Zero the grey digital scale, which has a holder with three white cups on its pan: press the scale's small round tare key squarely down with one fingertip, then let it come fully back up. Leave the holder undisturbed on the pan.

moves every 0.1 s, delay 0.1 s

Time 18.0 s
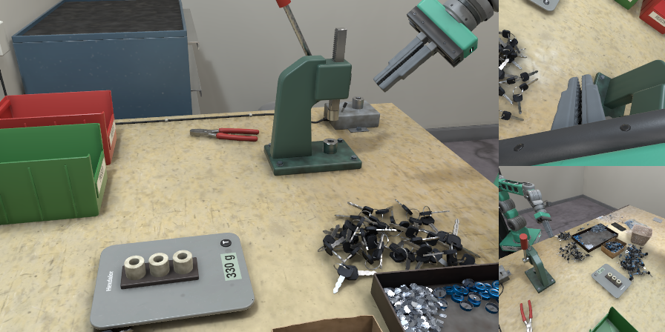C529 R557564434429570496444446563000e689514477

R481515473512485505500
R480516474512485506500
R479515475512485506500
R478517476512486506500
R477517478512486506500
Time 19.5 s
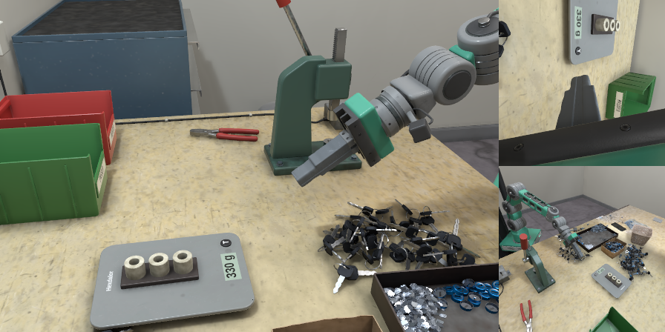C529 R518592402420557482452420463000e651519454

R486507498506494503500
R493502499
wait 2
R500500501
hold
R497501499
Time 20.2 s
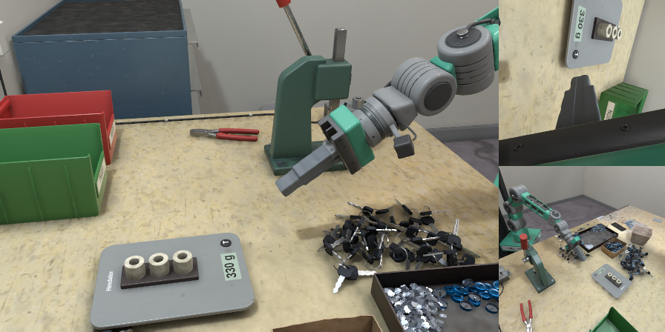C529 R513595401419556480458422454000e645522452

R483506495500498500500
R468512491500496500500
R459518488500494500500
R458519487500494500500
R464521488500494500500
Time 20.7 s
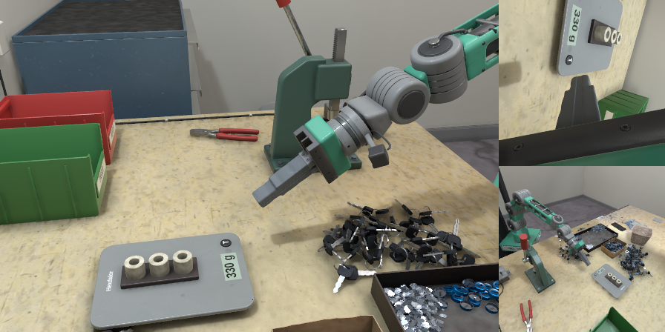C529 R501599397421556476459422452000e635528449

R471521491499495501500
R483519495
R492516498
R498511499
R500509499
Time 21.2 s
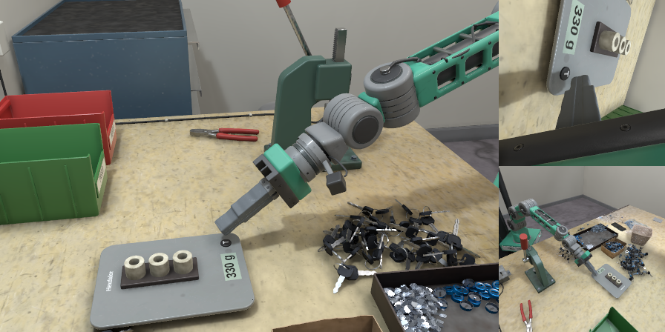C529 R489610394422556471463422450000e622539447

R501506500
R500505500
R500504500
hold
R500498500
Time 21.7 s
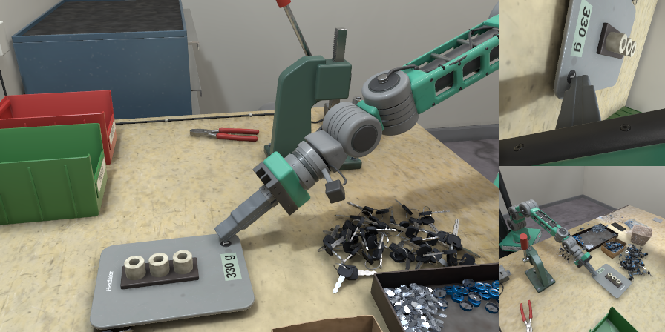C529 R489612393422555471463421450000e622540446

R501489500501500499540
R502477501500500499540
R506467502500500500540
R515462506500500500540
R525458509500500500540
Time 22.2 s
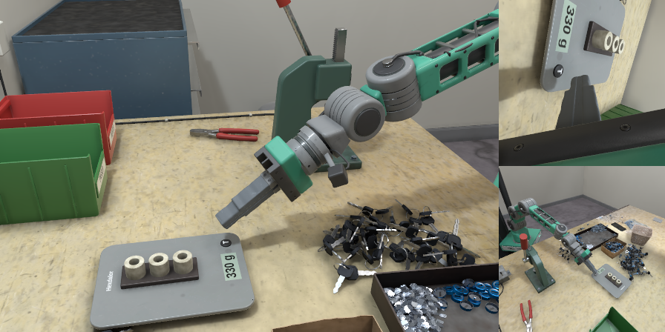C529 R490604394422556471463422450000e624537447

R533460512500500500540
R536465513500500500540
R533473512500500499540
R525483510501500499540
R513493505501500499540
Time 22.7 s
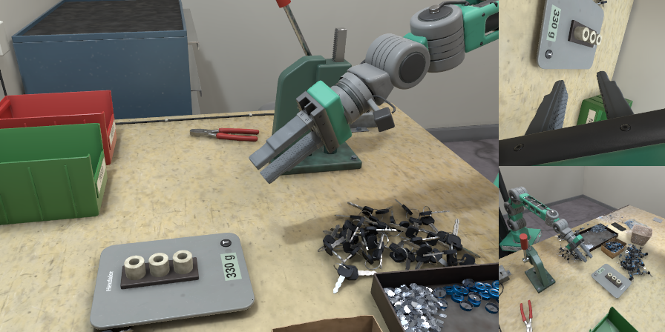C529 R506585400422555471463421450044e642522455

R504498502500500499540
R500501500500500499540
R500500500500500500539
hold
hold
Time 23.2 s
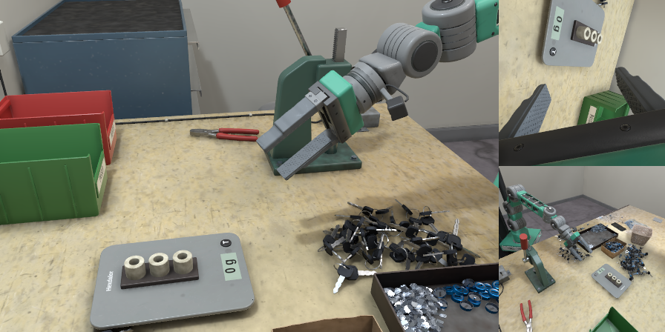C529 R509583401422556471463422450089e645521456

hold
hold
hold
hold
hold
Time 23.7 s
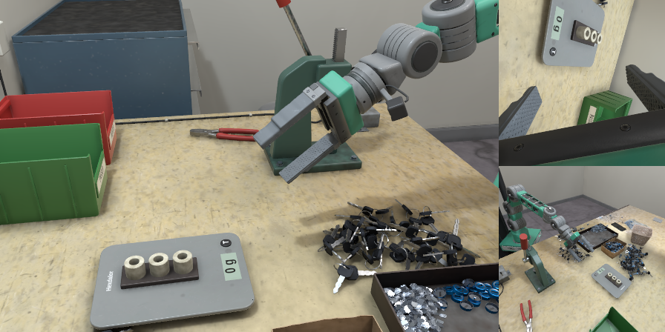C529 R509583401422556471463422450110e645521456

hold
hold
hold
hold
hold
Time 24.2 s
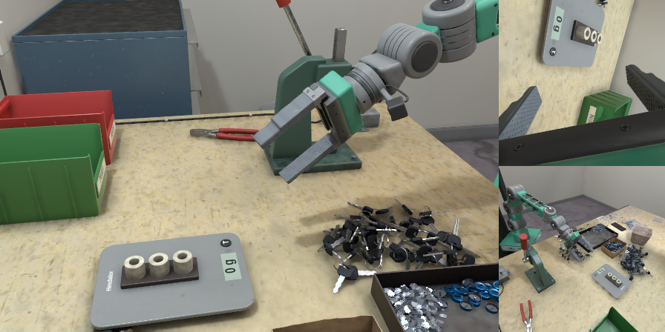C529 R509583401422556471463422450110e645521456

done
